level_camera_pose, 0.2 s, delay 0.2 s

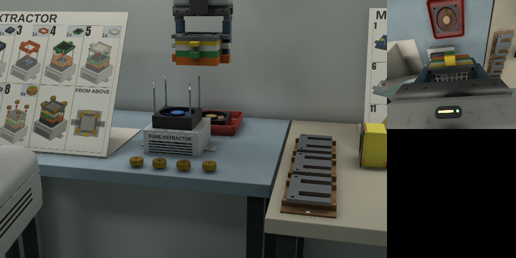R 19 154 1015, 1 100 0, 97 -1 -26, 80. Base. Camera 1141, 0 30 96, 100 1 0
R505538504501600500597499474080 B500500500

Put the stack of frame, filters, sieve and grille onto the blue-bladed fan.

R493544499501600500597499474070
